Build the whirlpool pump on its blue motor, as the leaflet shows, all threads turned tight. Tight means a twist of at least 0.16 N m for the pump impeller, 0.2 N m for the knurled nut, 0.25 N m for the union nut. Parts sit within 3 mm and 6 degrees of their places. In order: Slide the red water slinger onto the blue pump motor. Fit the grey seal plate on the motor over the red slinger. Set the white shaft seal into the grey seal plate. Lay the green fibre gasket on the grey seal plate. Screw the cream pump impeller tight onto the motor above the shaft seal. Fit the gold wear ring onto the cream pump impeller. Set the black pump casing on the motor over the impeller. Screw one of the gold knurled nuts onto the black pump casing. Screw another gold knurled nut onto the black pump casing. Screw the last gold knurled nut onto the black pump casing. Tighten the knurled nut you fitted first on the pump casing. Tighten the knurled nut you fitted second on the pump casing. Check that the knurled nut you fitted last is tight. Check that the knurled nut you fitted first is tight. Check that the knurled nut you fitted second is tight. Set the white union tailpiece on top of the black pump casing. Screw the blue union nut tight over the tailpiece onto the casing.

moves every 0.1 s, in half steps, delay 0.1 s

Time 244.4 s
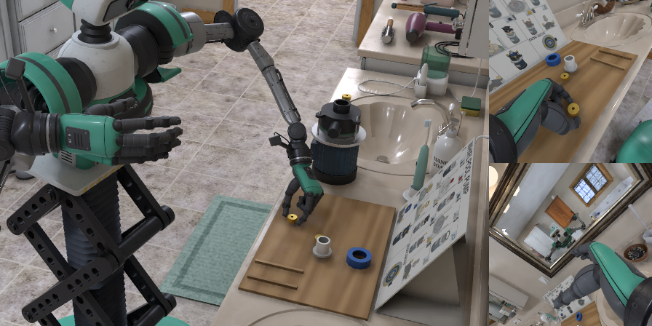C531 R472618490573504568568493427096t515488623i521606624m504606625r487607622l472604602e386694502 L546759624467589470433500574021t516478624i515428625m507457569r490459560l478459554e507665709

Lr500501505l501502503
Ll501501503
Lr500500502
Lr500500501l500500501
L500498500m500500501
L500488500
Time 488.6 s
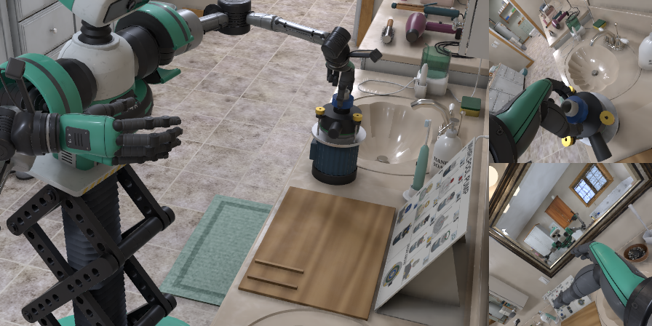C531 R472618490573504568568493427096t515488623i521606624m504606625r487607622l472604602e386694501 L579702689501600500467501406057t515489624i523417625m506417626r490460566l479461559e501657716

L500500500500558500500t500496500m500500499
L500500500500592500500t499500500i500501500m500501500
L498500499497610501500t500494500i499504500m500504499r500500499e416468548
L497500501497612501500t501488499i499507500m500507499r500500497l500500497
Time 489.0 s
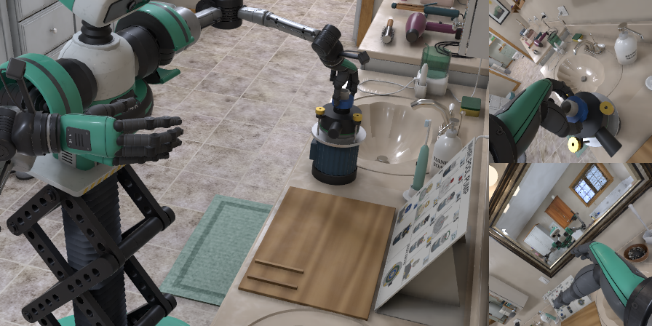C531 R472618490573504568568493427096t515488623i521606624m504606625r487607622l472604602e386694501 L579703689500600501435501424056t515488625i524417625m506417625r490460566l479461559e494653721

L498500499497612501500t501484498i499509499m500509498l501500497
L496500498498610499500r500500497e443488521
L498500499498602499500i500510499m500510498r500500497l501499498
L498500499498596499500l501500498
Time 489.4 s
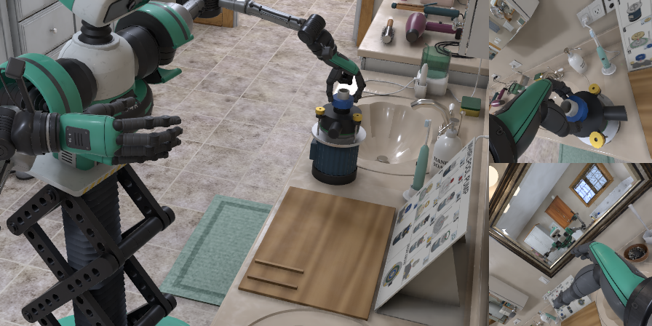C531 R472618490573504568568493427096t515488623i521606624m504606625r487607622l472604602e386694501 L579703689500600501400500493053t515486624i523418625m506418625r490460563l479461557e480649727

L498498499497592501500r500500497l500500498
L498498499497594501500r500500497l500500498
L498498499497596501500
L498498499499602502500r500499497l500499498
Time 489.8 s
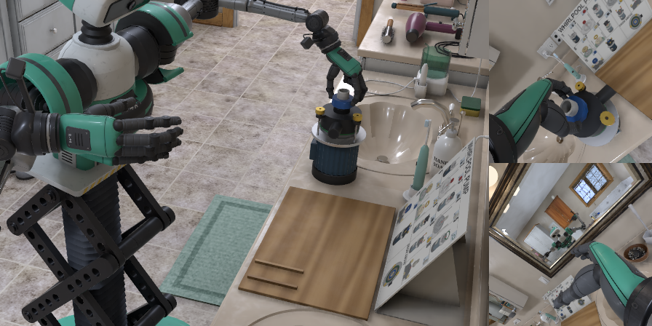C531 R472618490573504568568493427096t515488623i521606624m504606625r487607622l472604602e386694501 L579703690500600501417500555053t515486624i524418625m506418625r490460560l479460554e480650727

L498498499499610502500
L498498499500614500500
L500496500500614500500t502485498r500499499l500499499
L499496502502614501500
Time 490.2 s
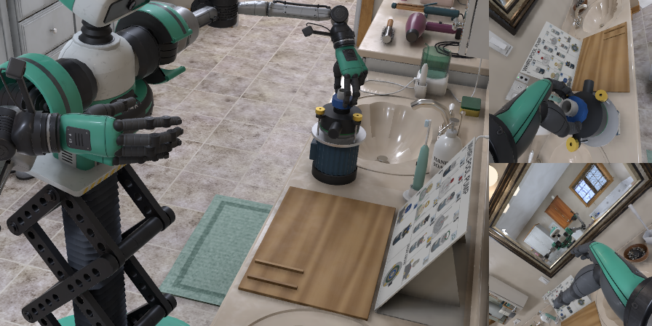C531 R472618490573504568568493427096t515488623i521606624m504606625r487607622l472604602e386694501 L579703689501600500486500599053t514486624i524419625m506419625r490459557l479459552e499655717

L499496502501606503500
L497494501501570503500r499498499e558502438
hold
hold
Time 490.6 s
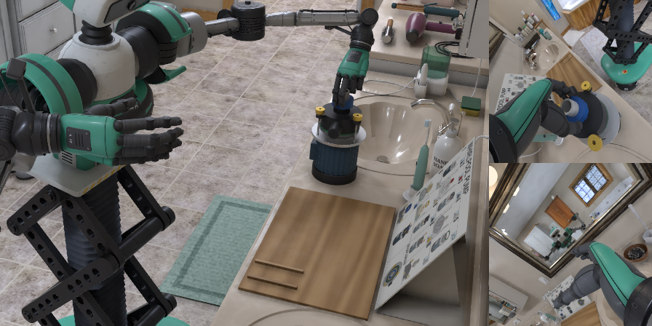C531 R473618489573504568568493427096t515488623i521606624m504606625r487607622l472604602e386694501 L579703689501600500545500589053t515487624i524419625m506419625r490458556l478459551e512657705

hold
L497496501500494500500t500492500i499504500m500504500
L497498501500482500500t501500500i501500500m500501500
L497498501501446498500t501501500i500499500m500499500
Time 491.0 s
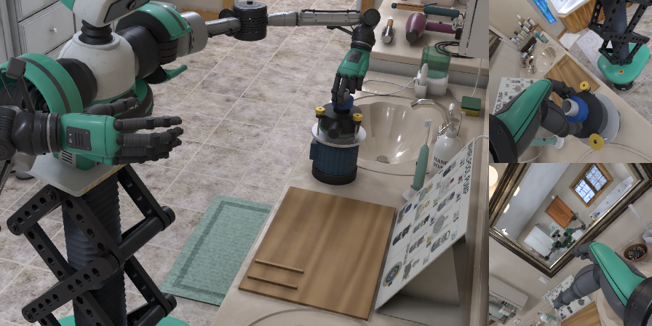C531 R472618490573504568568493427096t515488623i521606624m504606625r487607622l472604602e386694501 L579703689500600500544500590053t515487624i524419625m506419625r490457556l478459551e512657706

L497500501501408498500t501501500i500498500m500498500
L497500503500388500500t501501500i500497500m500497500
L497500501498382499500t501502500i500497500m500497500
L498500499499382497500t500504500i500496500m500496500r500502503l500501502e397482560
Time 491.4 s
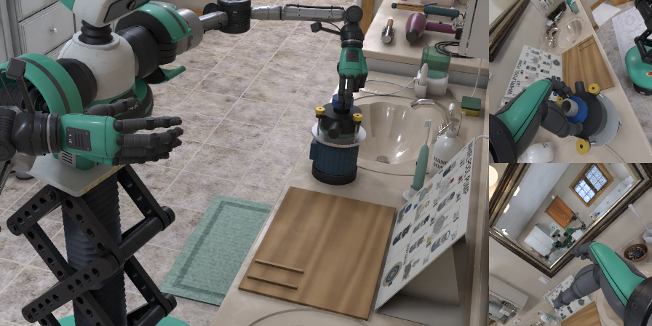C531 R472618490573504568568493427096t515488623i521606624m504606625r487607622l472604602e386694501 L579703690500600501493499600058t515489625i524417625m506416625r490457556l478459551e499655718

L497500497499384497500i499498500r501503504l501502505
L499498497497392497500m500499500r500502507l500501504
L499498497497400497500r500500504
L499498497499406497500r500500503l500500502
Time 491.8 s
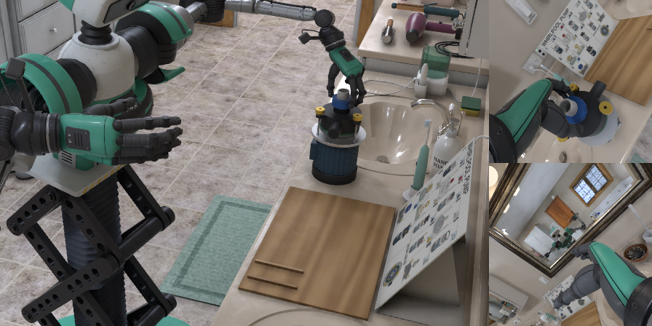C531 R472618490573504568568493427096t515488623i521606624m504606625r487607622l472604602e386694501 L579703690499600501424499565064t515493625i524414625m506413625r490460560l478460555e482651727

L500498496501408498500r500500502
L502498496501406498500r500500502e505496498
L501500498501398498500m501500500r500500502l500500502
L503500499501388498500r500500502
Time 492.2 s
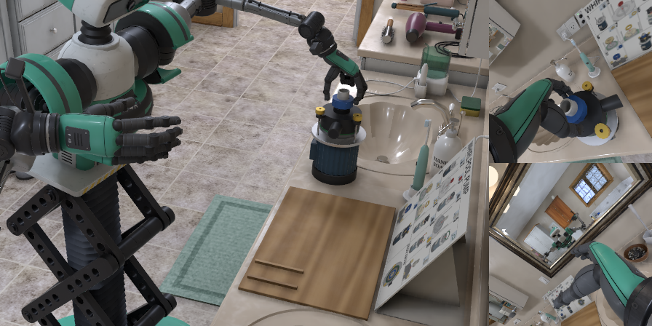C531 R472618490573504568568493427096t515488623i521606624m504606625r487607622l472604602e386694501 L579703689500600500400500495064t515493625i524414625m506413625r490460564l478460557e480648727

L503500499503384499500
L503498499503384499500l501500501
L503498499503384499500
L501498498503390499500
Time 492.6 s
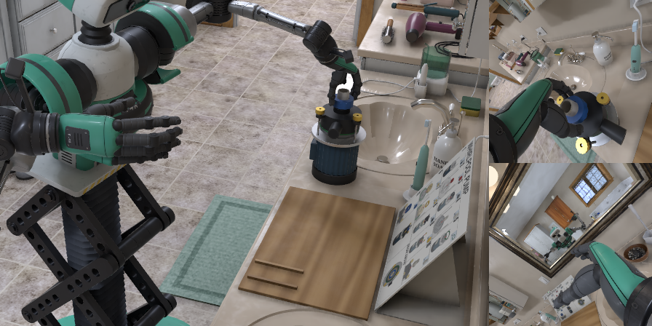C531 R472618490573504568568493427096t515488623i521606624m504606625r487607622l472604602e386694501 L579703689501600499427500432064t515493625i524414625m507413625r490460566l478460559e491652723

L499500497504428502500
Ll500501500
hold
hold
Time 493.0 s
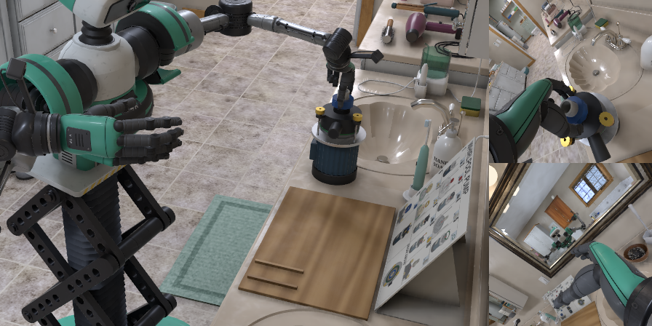C531 R472618489573504568568493427096t515488623i521606624m504606625r487607622l472604602e386694501 L579703689501600500471501404064t515493625i524414625m507413625r490460566l479461559e502657715

L498500499500500500500
Lt500498500i500503500m500503500
L500500500500504500500t500496500i500505500m500505500
L500500500499508502500t500496500i500505500m500505500
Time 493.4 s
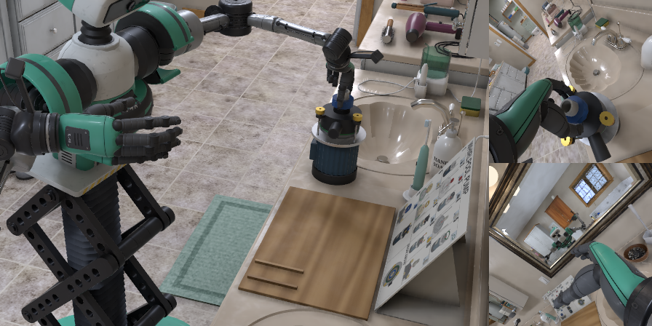C531 R472618490573504568568493427096t515488623i521606624m504606625r487607622l472604602e386694501 L579703689501600500470501404062t515492625i524415625m507415625r490460566l479461559e502657715

L499500502500516500500t500496500i500505500m500505500
L500500500500528500500t500496500i500499500m499500500
L500500500500558500500t500496500i500499500m500499500
L499500497499590502500t500497500i500502500m500502500
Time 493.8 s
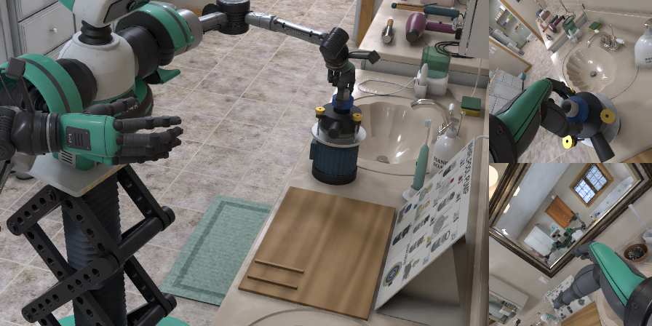C531 R472618490573504568568493427096t515488623i521606624m504606625r487607622l472604602e386694501 L579703689501600500456501410056t515488625i524417625m506417626r490460566l479461559e498655718

L497500501499610502500t500493500i500506500m500507499r500500498l500499498e416464548
L497498503497614501500t500486498i499509499m500509498r500500497l501500497
L497498503497610501500t500485498m500509498l501499497
L496500500498606499500t500484497i499509499m500510498r500500497l501499498
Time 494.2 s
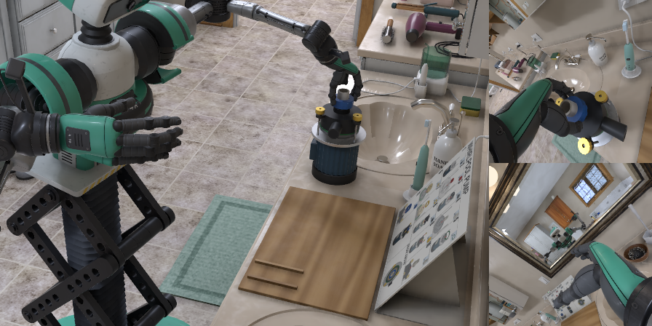C531 R472618490573504568568493427096t515488623i521606624m504606625r487607622l472604602e386694501 L579703689500600500411500455053t516487625i524419625m506418625r490460564l479461558e486650725

L497498501498600499500r500500497l501499498
L497498501498594499500t499485498l500500498e484508506
L499498502498592499500r500500497l500500498
L499498502497594501500
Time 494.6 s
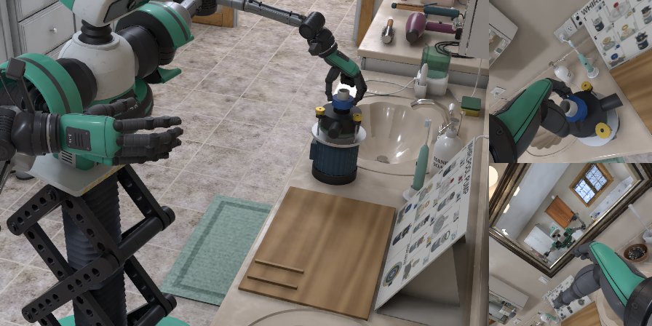C531 R472618490573504568568493427096t515488623i521606624m504606625r487607622l472604602e386694502 L579703689500600501405500532052t516486624i523419625m506418625r490460561l479460554e478649728

L499498502499596502500r500499497l500499498
L499498502499602502500
L499496502499608502500
L501496503499614502500r500499498l500499499
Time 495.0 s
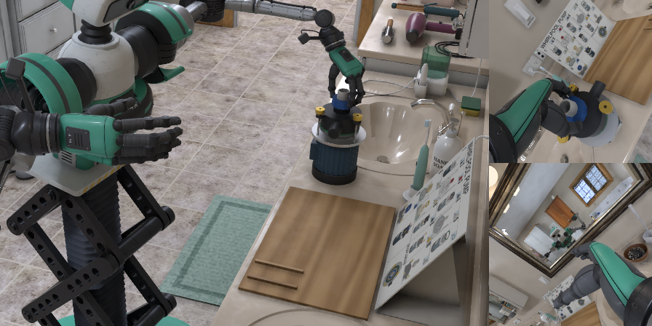C531 R472618490573504568568493427096t515488623i521606624m504606625r487607622l472604602e386694502 L579703689501600501439500579052t516486624i524419625m506419625r490459558l479459552e485652726

L502496501499614502500
L502496501499614502500
L502494501501610503500t498485498r499498499l500500499
L500494500501574503500
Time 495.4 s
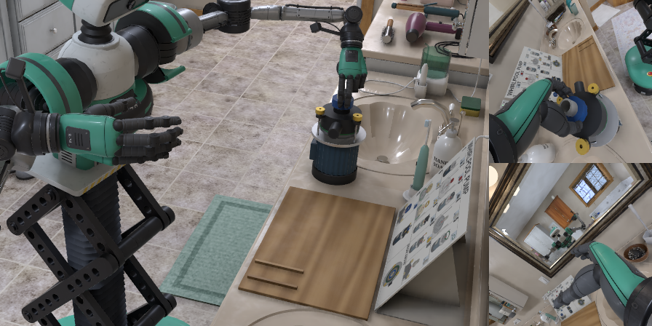C531 R472618490573504568568493427096t515488623i521606624m504606625r487607622l472604602e386694502 L579703690501600500514500599052t516486625i524419625m506419625r490458556l478458551e504656714

L498494499501532503500
L498494499
hold
Lt499487499i500507500m500507499
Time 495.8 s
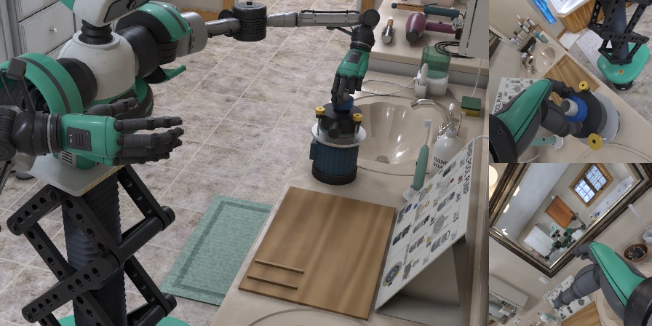C531 R472618490573504568568493427096t515488623i521606624m504606625r487607622l472604602e386694502 L579703690501600500545500589052t516486625i524419625m506419625r490457556l478458551e512657705

L500496500500494500500t500495500i500502500m500503500
L500496500500484500500t500501500i500499500m500499500
L500498500501450498500m500499500
L498500499501414498500t500502500i499498500m500498500
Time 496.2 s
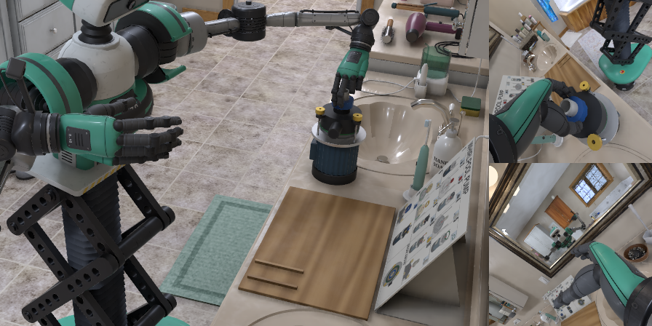C531 R472618490573504568568493427096t515488623i521606624m504606625r487607622l472604602e386694502 L579703690500600500541500591054t516487625i524419626m506418626r490457556l478458551e511657706

L496500500498390499500t500502500i500498500m500498500
L496500500498384499500t500505500i500496500m500495500r500501501l500500501e395476576
L496500498498382499500i500497500m500497500r500502504l501501504
L499500497499384497500r500501503l501503504e408480545
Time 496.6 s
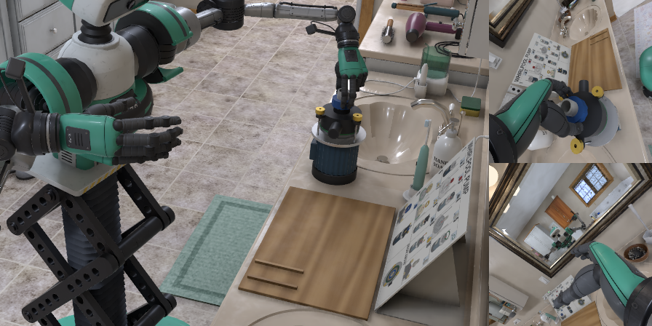C531 R472618490573504568568493427096t515488623i521606624m504606625r487607622l472604602e386694502 L579703690500600501474499597060t516490625i524416625m506415626r490457556l478458551e494654721

L499500497499392497500t500501500r500502506l500501504
L499500497499402497500r500501504l500500502
L498500499499408497500r500500504l500500502
L500500500499412497500r500499503l501500502
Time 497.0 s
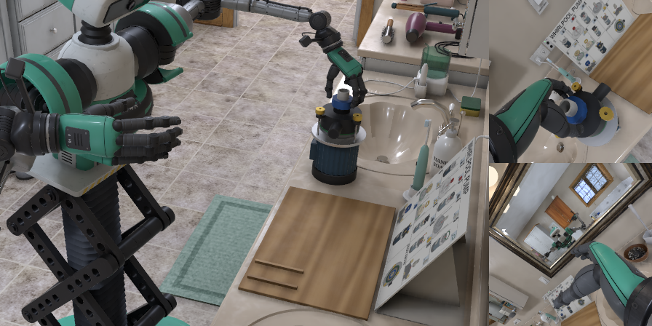C531 R472618490573504568568493427096t515488623i521606624m504606625r487607622l472604602e386694501 L579703689500600500411500546065t515493625i524414625m506413626r490459562l478460556e478648728

L501500498501412498500r500500502e503496499
L501500498501404498500r500500502l501500502
L503498499501396498500
L502500501503390499500r500501501
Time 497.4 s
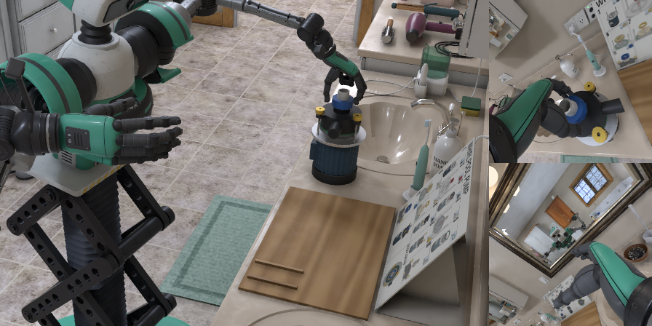C531 R472618490573504568568493427096t515488623i521606624m504606625r487607622l472604602e386694502 L579703689500600500400500492065t515493625i524414625m506413626r490459565l479460558e479647727

L503498499502386501500r500501501l500501501
L503500499502384501500
L503500499502382501500
L501500498502410501500
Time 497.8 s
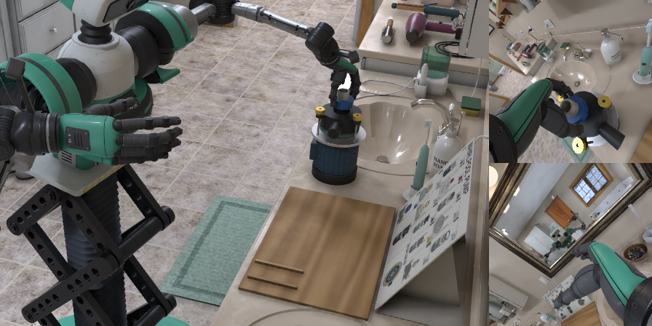C531 R472618490573504568568493427096t515488623i521606624m504606625r487607622l472604602e386694502 L579703689501600499444500417065t515493625i524414625m506413626r490460566l478461559e498655718

L499500497502456501500
hold
L496500500501498503500
L497500501
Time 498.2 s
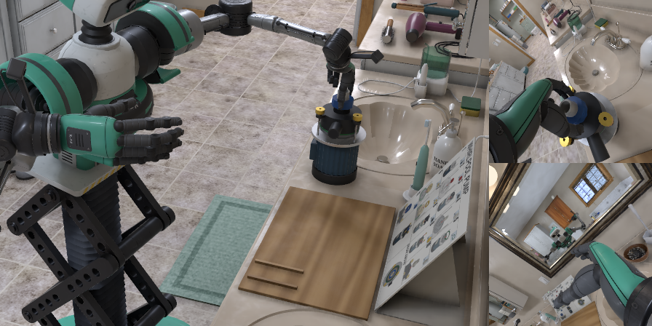C531 R472618490573504568568493427096t515488623i521606624m504606625r487607622l472604602e386694502 L580703689502600500471500404065t515493625i524414625m506413626r490460566l478461559e502657715

hold
hold
hold
L500498500500504500500t500498500i500503500m500503500
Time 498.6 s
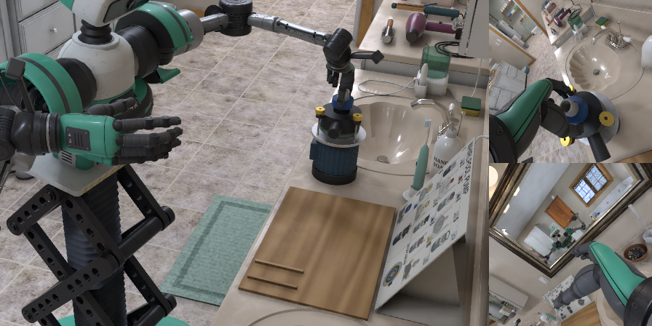C531 R472618490573504568568493427096t515488623i521606624m504606625r487607622l472604602e386694502 L579703689500600500471500404065t515493625i524414625m506413626r490460566l478461559e502657715

L500498500500510500500t500497500i500505500m500505500
L500500500500516500500t500496500m500505500
L497500501500526500500i500505500m500506500
L498500499500558500500t499496500i500499500m500506500
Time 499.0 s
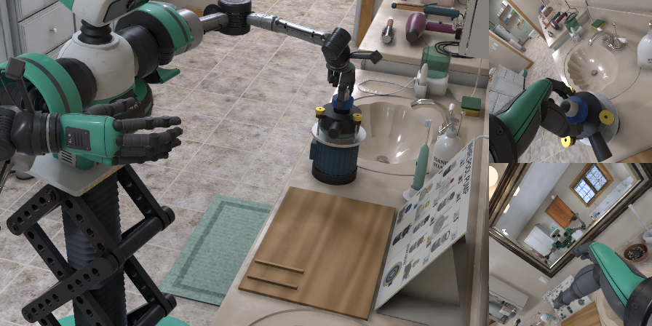C531 R472618490573504568568493427096t515488623i521606624m504606625r487607622l472604602e386694502 L579703689500600500465500406059t516491625i524417626m506417626r490460566l478461559e501657716

L498500499500592500500i500499500m500500499
L498500499499610502500t500501500i500501500m500501499e416464548
L496500498497612501500t500495500i500504500m500505499r500500499
L498500499497610501500t501489499i499508500m500508499r500500497l501499498
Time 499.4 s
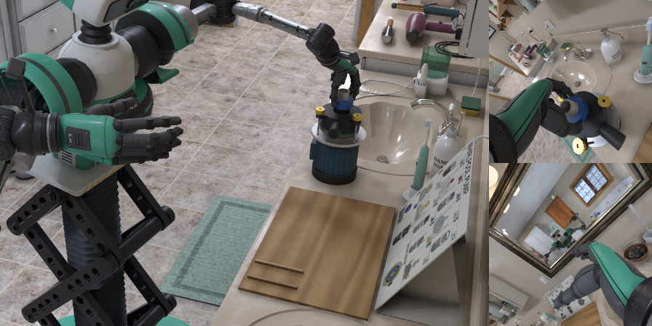C531 R472618490573504568568493427096t515488623i521606624m504606625r487607622l472604602e386694502 L579703689500600501421500438056t515489625i524417626m506418625r490460566l478461559e490651723

L496500498498606499500t501485498i499509499m500510498l501499497
L496500498498600499500i499509499r500500497
L498500499497596501500t501486498i500510499m501511498r500500497l501500498
L498498499497592501500t501487498r500500497l500500498e502516501
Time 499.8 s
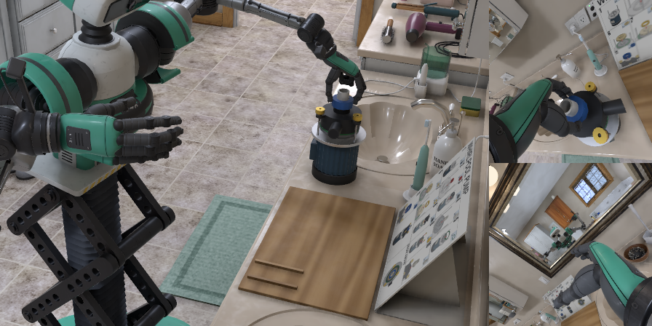C531 R472618490573504568568493427096t515488623i521606624m504606625r487607622l472604602e386694502 L579703689500600501400500508052t515486624i523418625m505419625r490460563l479460557e478646728

L498498499497590501500r500500497l500500498
L498498499497592501500r500500497l500500498
L496498498499600502500
L496498498499608502500t501486498r500499497l500499498
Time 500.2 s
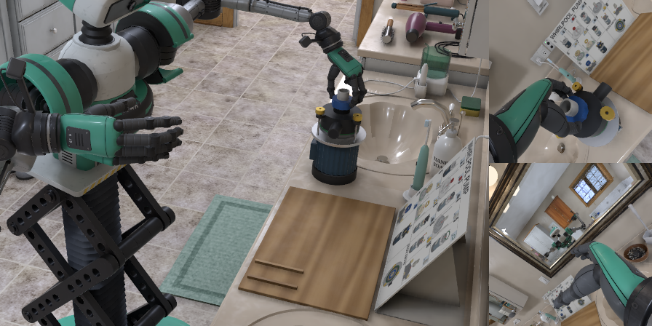C531 R472618490573504568568493427096t515488623i521606624m504606625r487607622l472604602e386694501 L580703690501600501425500566052t515486624i524419625m506419625r490460560l479460554e482650727

L498498499499612502500
L497496501499614502500
L499496502502614501500t503485498r500499499l500499499
L499496502502612501500
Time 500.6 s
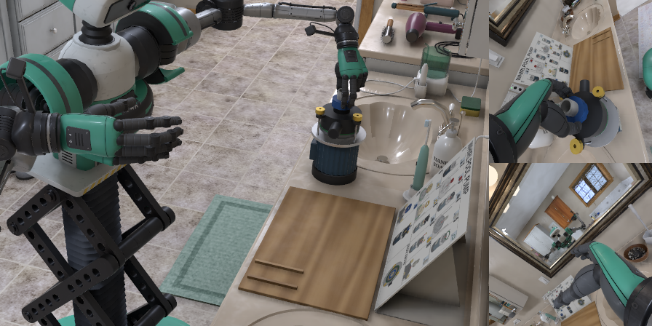C531 R472618490573504568568493427096t515488623i521606624m504606625r487607622l472604602e386694501 L580703689501600500492500600052t514487624i524419626m506419625r490459557l478459552e498655718

L497494501501578503500e570504430
L497494501501536503500m500510498r500499499l500499499
hold
hold
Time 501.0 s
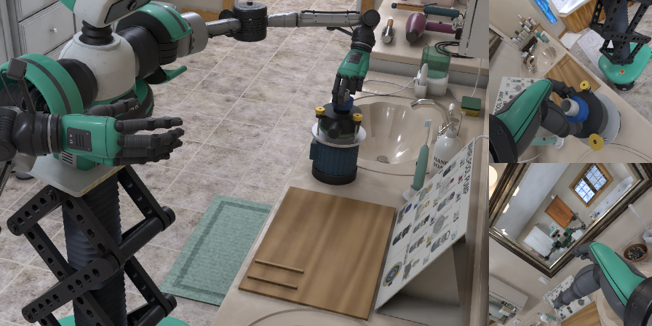C531 R473618489573504568568493427096t515488623i521606624m504606625r487607622l472604602e386694501 L580704689501600499546500589052t516487624i524419626m506420625r490458556l478458551e512657705

L497496503502492501500t500487498i499507499m500508498r499499500
L497498503502480501500t500495500i500503500m500503500r500499500
L497498503501444498500t501500500i500499500m500499500r500501500
L497500503501408498500t502501500m500499500r500501500
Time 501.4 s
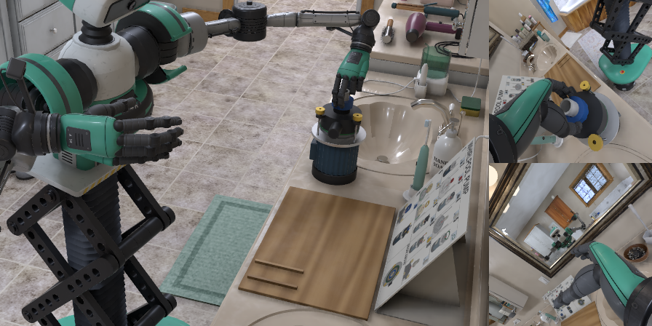C531 R472618490573504568568493427096t515488623i521606624m504606625r487607622l472604602e386694501 L579704689500600500541500591053t515487624i524419625m506420626r490457556l478458551e511657706

L495500502501388498500t502501500i500498500m500498500
L496500500498382499500t501502500i500498500m500499500
L498500499497380497500t500505500i500495500m500496500r500500501l500500501
L499500497497382497500t499504500r500500503l501502503e411474544
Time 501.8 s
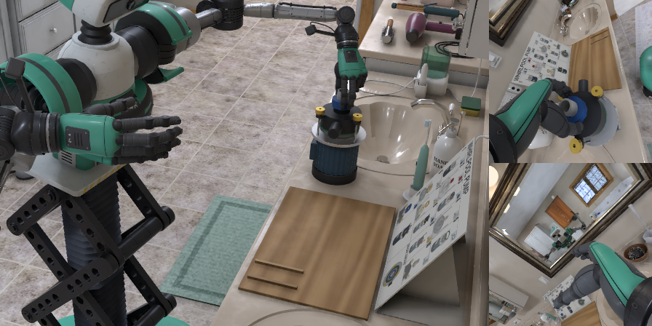C531 R472618490573504568568493427096t515488623i521606624m504606625r487607622l472604602e386694501 L579704690500600501473499596058t516489624i525417626m506416626r490458556l478458551e494654721

L499498497497392497500i499498500m500497499r500501504l501502506
L499496497497402497500m500499500r500501507l500501503
L499498497499408497500r500501505l501502503
L498498495501410498500m500501500r500501504l501502503
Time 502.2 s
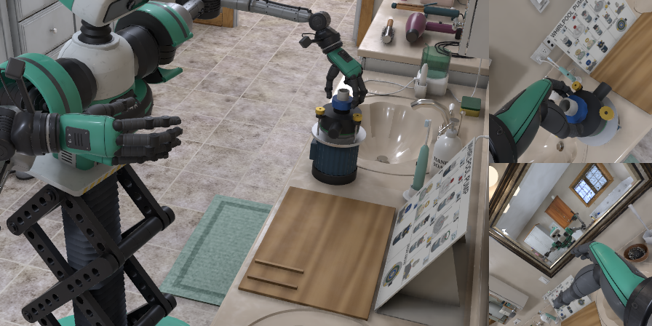C531 R472618490573504568568493427096t515488623i521606624m504606625r487607622l472604602e386694502 L579704690500600500414500551065t516493624i524413626m506413625r490459561l478460555e480649727

L500500496501412498500r500500502
L502498496501404498500r500500502l500500502
L502498496501396498500
L502498496501390498500l500499501
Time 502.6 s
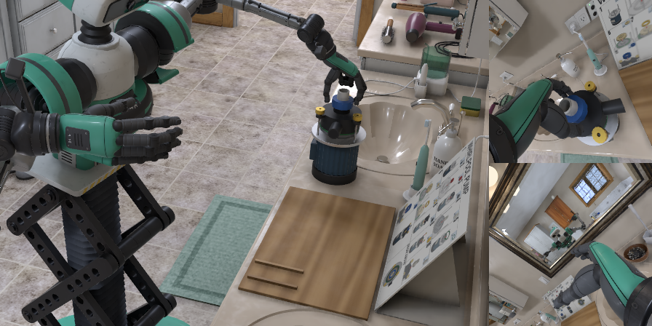C531 R472618490573504568568493427096t515488623i521606624m504606625r487607622l472604602e386694502 L579704689500600500401500490065t516493624i524413626m506414625r490460565l479462558e480646727

L501498498501386498500
L501500498501384498500
L501500498503384499500
L501500498502416501500
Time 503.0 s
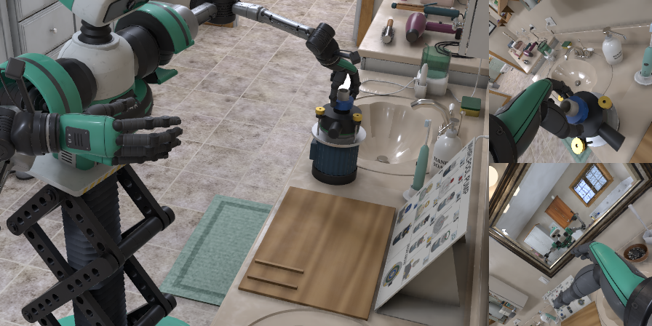C531 R472618490573504568568493427096t515488623i521606624m504606625r487607622l472604602e386694502 L579703689501600499437500422065t516493624i524413626m506414625r490460566l479461559e494652721

L499500497501460503500
L498498499
L496498498502500501500
hold
